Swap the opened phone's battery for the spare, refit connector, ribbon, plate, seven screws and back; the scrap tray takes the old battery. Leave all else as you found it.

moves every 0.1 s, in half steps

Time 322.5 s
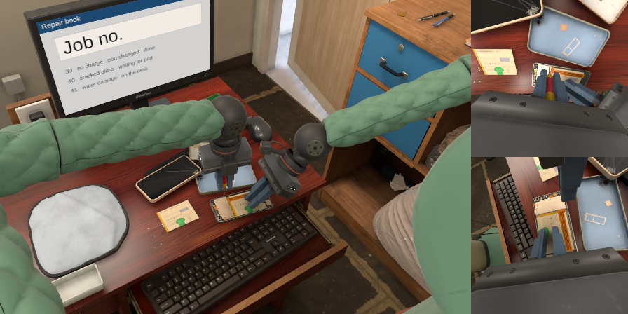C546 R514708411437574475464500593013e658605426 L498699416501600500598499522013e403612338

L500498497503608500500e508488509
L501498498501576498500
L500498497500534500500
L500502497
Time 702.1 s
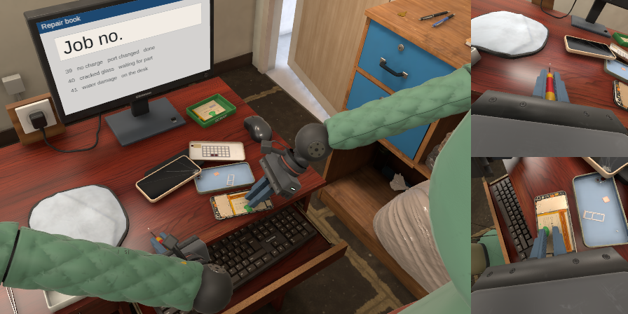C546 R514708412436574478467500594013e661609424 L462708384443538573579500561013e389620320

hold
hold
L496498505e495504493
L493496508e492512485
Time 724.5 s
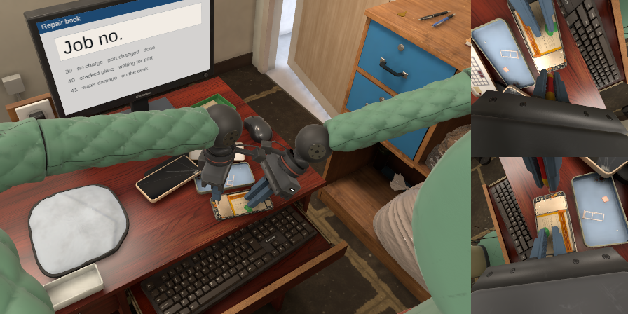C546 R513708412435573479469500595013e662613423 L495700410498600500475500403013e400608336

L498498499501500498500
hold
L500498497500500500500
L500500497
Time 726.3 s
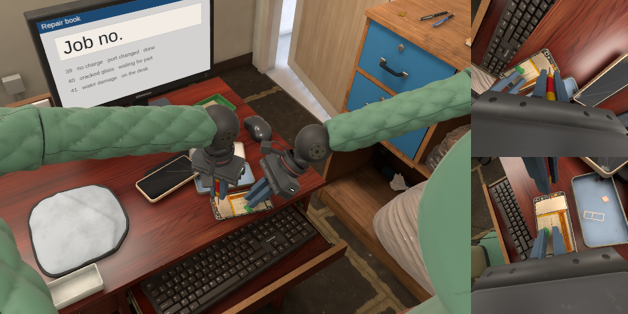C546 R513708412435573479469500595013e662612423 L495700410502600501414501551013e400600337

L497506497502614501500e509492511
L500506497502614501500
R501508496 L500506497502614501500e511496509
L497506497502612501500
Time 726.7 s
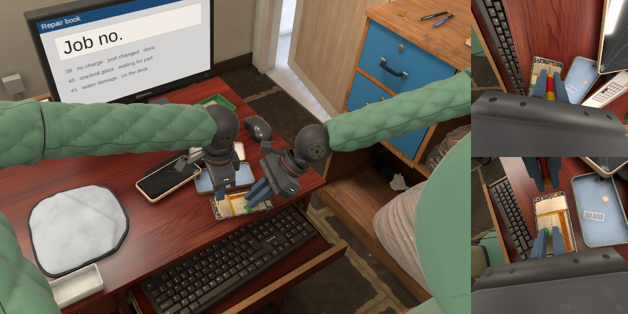C546 R513708412435573479469500595013e662613423 L495700410502600500479500598013e401597338

L497506497502612501500
L500502494502614501500e509498511
L500502497500614500500
L500502497499612502500e508498509
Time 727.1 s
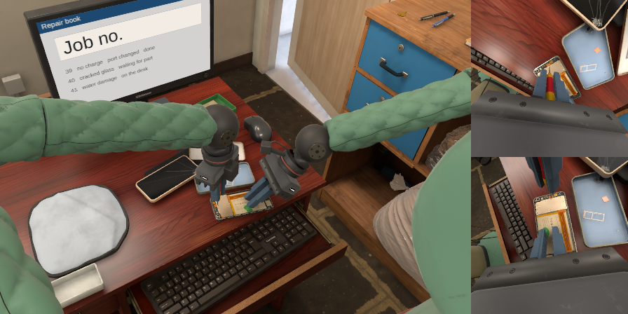C546 R513708412435573479469500595013e662613423 L495700410502600499557500582013e402595339

L500502497500614500500
L500502497500614500500e512500510
L498502496500612500500
L500502497500614500500e508500509
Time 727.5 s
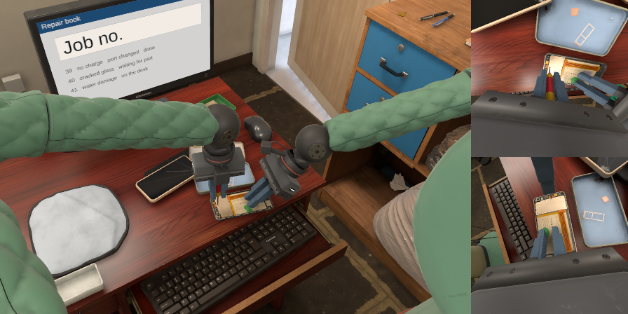C546 R513708412435573479469500595013e662613423 L495700410500600499599500514013e403594340

Re485506505 L500502497500610500500
L500502497500572500500
L498502496500528500500
Le506502505
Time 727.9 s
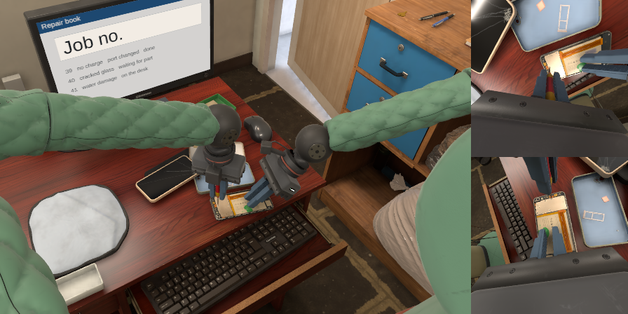C546 R513708412435573479469500595013e662612423 L495700410499600499596500471013e404593340

hold
L500502497
hold
hold
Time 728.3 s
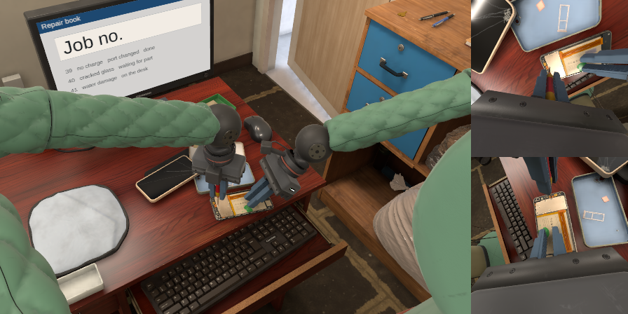C546 R513708412435573479469500595013e663613423 L495700410499600499596500471013e404592341

L498498496
L498496496
L500492497
L501488496
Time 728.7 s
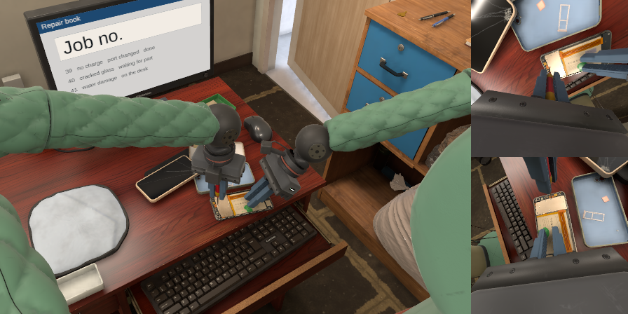C546 R513708412435573479469500595013e663613423 L495700410499600499596500471013e404592340

L500488497
hold
hold
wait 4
L503498497
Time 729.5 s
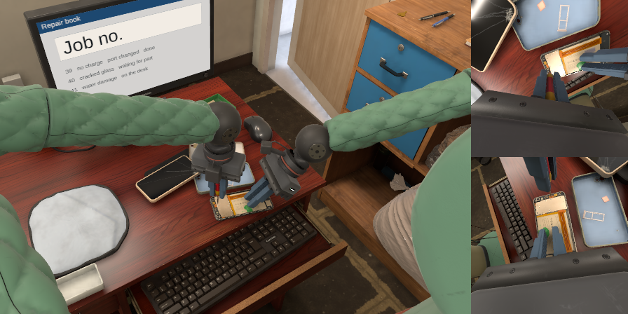C546 R513708412435573479469500595013e663613423 L495699409499600499596500471013e404591340

L503500497501492498500
L503500497501454498500
L500498497500414500500e499514502
Re486502507 L500496497500392500500
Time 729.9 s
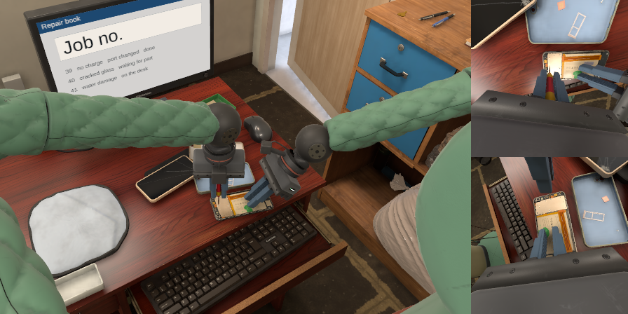C546 R513708412435573479469500595013e662612423 L495699409500600499599500513013e403592340

L501496498500390500500e503510503
L501502496500388500500
L500494500500390500500e499512502
L500498497500390500500
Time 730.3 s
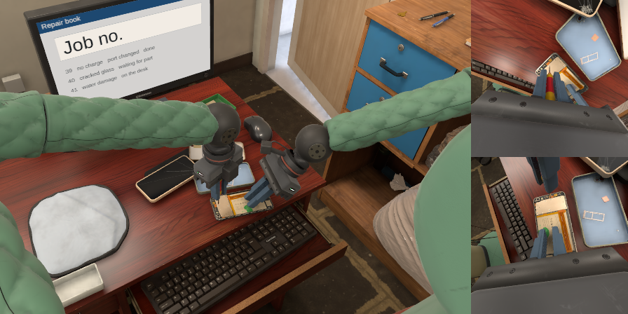C546 R513708412435573479469500595013e662612423 L495699409501600499558500582013e402594339

L500498497500388500500e500516503
L500500497501388498500e500514500
L500496500501386498500
L500496500498388499500e502518501
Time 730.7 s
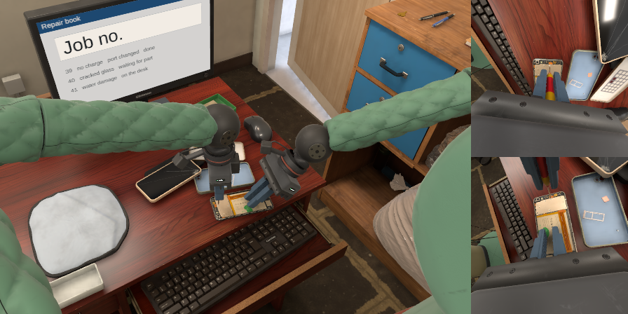C546 R513708412435573479469500595013e662612423 L495699409502600501489499599013e401595338

L498498499498390499500
L498498499500388500500e502516501
L497498497500388500500
L498498499498388499500e502514501
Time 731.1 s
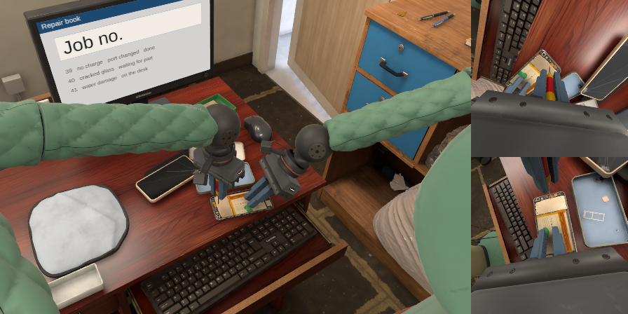C546 R513708412435573479469500595013e662612423 L495699410501600502420500561013e401598338

L498498499498388499500
L500496497500388500500
L500498497500388500500e498520499
L498498499500388500500
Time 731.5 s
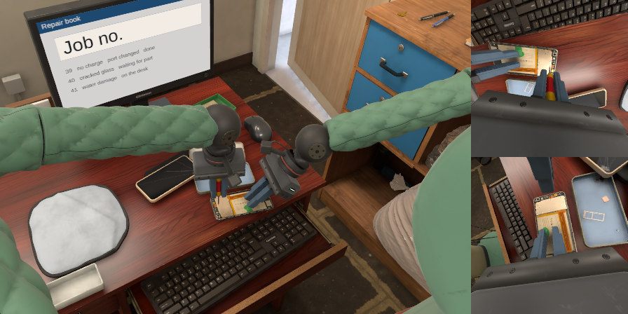C546 R513708412435573479469500595013e662612423 L495699410500600502404501473013e400600337

L498498499500386500500e500518500
L500496497500386500500
L498496496498386499500e501524498
L500498497501394498500
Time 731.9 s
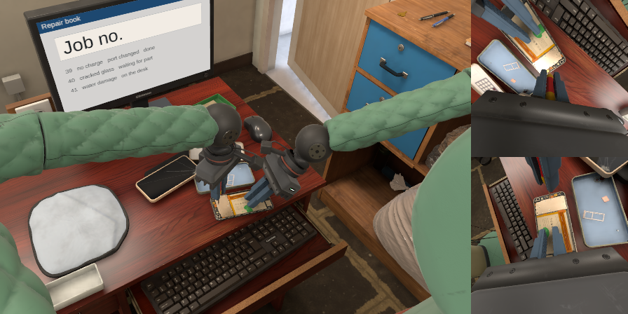C546 R513708412435573479469500595013e662612423 L495699410499600501445500416013e400604336

L500500497500428500500
L501502496500470500500
L500500500
L500500497502500501500
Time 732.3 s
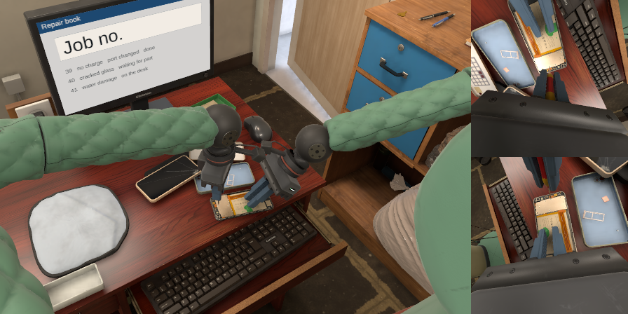C546 R513708412435573479469500595013e662612423 L495700410499600501475501403013e400606336

L500500497
hold
hold
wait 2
L500502497500546500500e506492508
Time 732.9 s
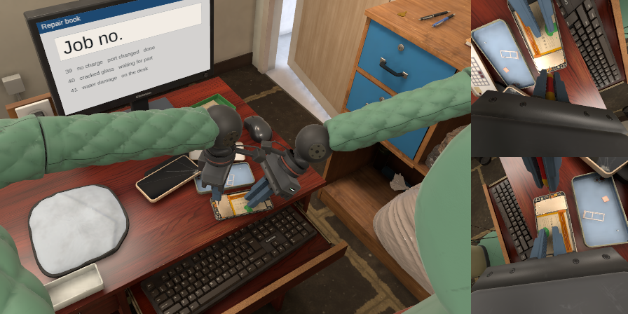C546 R513708412435573479469500595013e662612423 L495700410499600501472501404013e400606336

L500504497500592500500
L500504500500612500500e506488508
L498504499500614500500
L498504499502614501500e511494509
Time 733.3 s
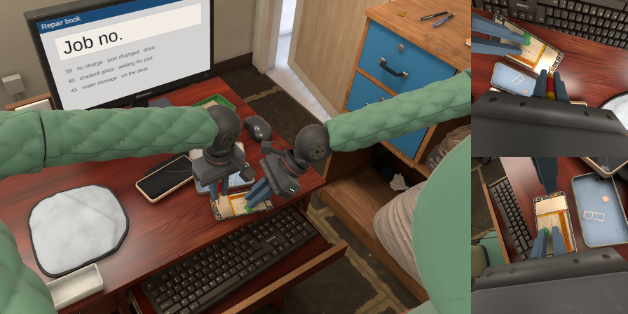C546 R513708412435573479469500595013e663613423 L495700410500600502411501454013e400602337

L500504497502612501500
L500504497500614503500e509492511
L500504497500612500500e509492508
L500504497500612500500
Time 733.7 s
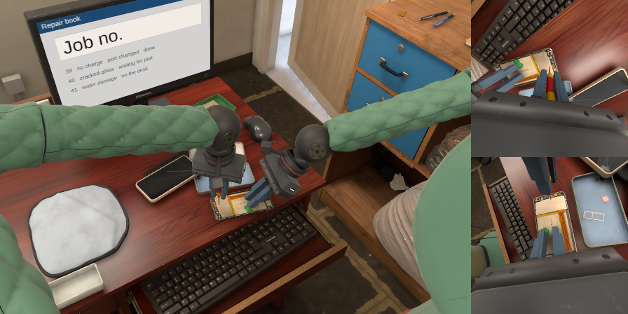C546 R513708412435573479469500595013e662613423 L495700410501600502403500523013e401599338

L500504497500614500500
L500502494502614501500e508496509
L498500496502612501500
L498500496500614503500e508498507
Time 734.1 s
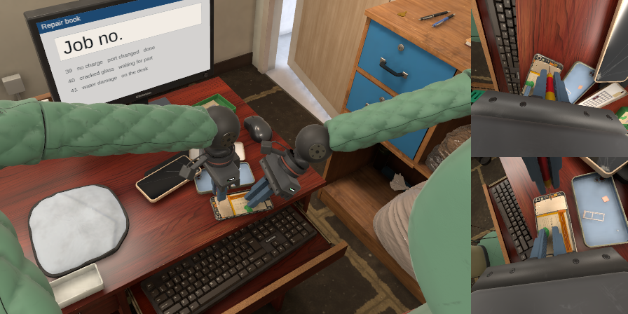C546 R513708412435573479469500595013e663613423 L496700410502600502461499592013e401597338

L498500496499610502500e509492511
L498500496499612502500
L498500496502612501500e509500511
L498500496502614501500
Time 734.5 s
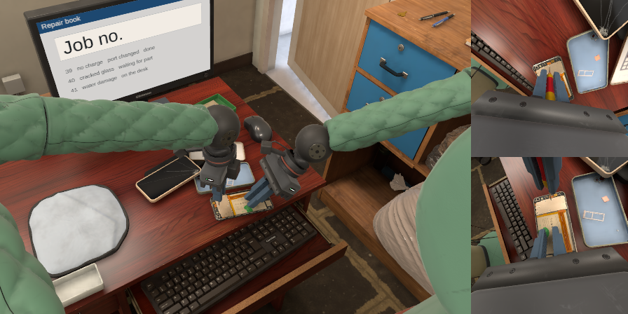C546 R513708412435573479469500595013e662612423 L496700410502600500540499591013e402595339

L497500497502612501500e512500510
L497500497500612503500
L497500497500612503500e509500511
Re488508505 L498500496500612500500e509498511
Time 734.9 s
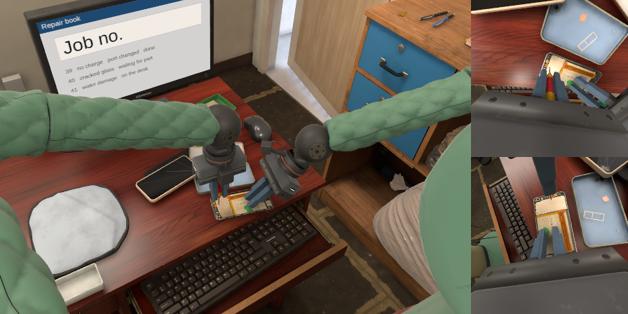C546 R513708412435573479469500595013e662612423 L495700410501600499595500532013e403593340

L498500496500612500500
L498500496500606500500e509502508
L497500497500572500500
hold
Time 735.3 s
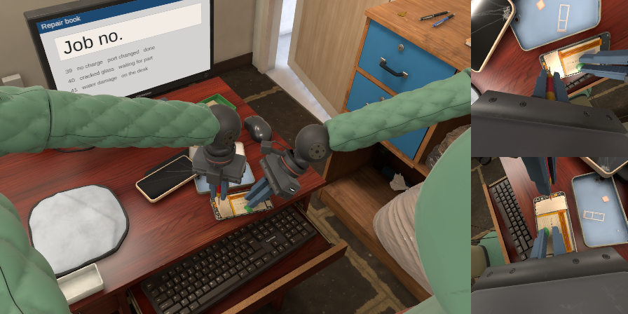C546 R513708412435573479469500595013e662612423 L495700409500600499596499471013e404591341

hold
L497500497500500503500
hold
hold
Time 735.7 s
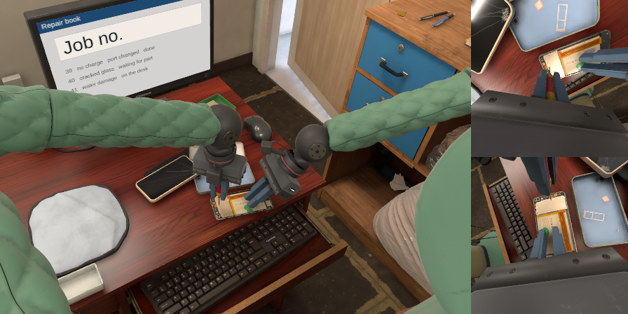C546 R513708412435573479469500595013e662612423 L495700409500600499596500470013e404591341

L497498497500498500500
L498494496
L498490496
L497486497
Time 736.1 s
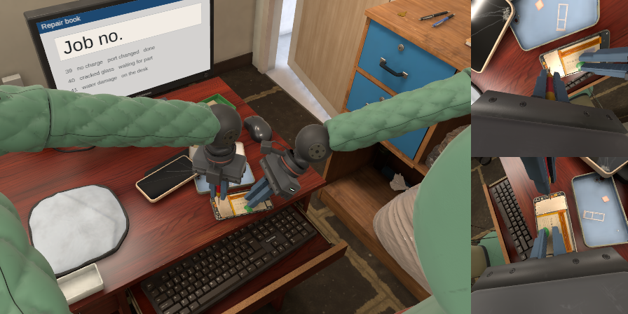C546 R513708412435573479469500595013e662612423 L495699409500600499596500471013e404591341

hold
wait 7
L500498497
L500500497500494500500
L500500497500456500500
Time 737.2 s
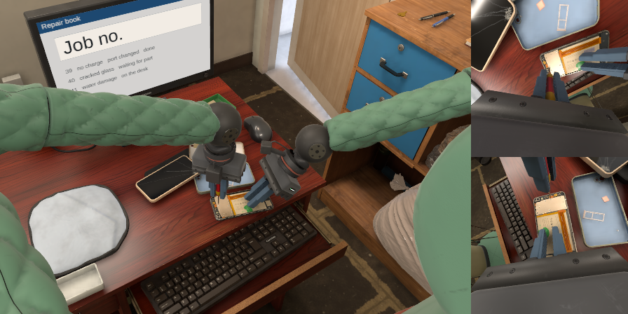C546 R513708412435573479469500595013e662612423 L495699409500600499596500473013e404590340

L501498498500412500500e503512503
Re490506505 L501498498501390498500
L501496498500390500500
L498494499500388500500
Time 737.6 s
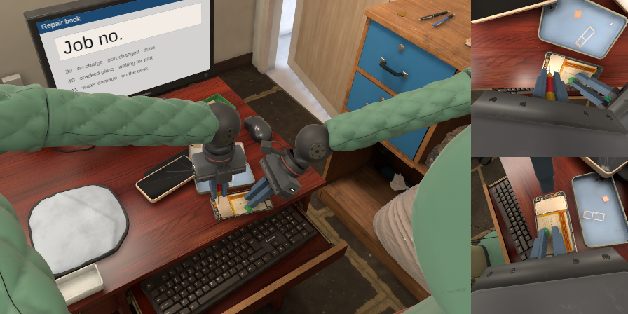C546 R513708412435573479469500595013e662612423 L495698410501600499591500542013e404590340

L500502497500388500500
L498496499500388500500e498520499
L501496498500386500500e500514503
L501498498500390500500e499514502
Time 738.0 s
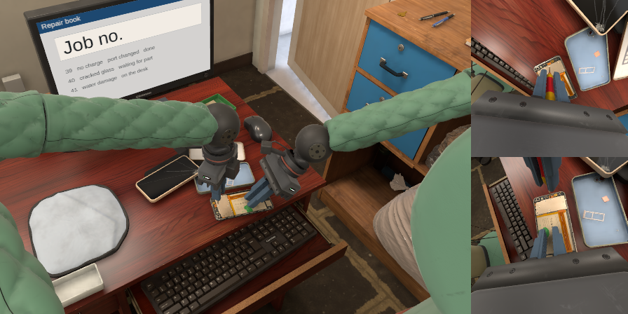C546 R513708412435573479469500595013e662612423 L495699409501600500530500595013e402594339

L501498498501390498500e500510500
L500502497501388498500
L498496499500386500500e499512502
L498498499498390499500
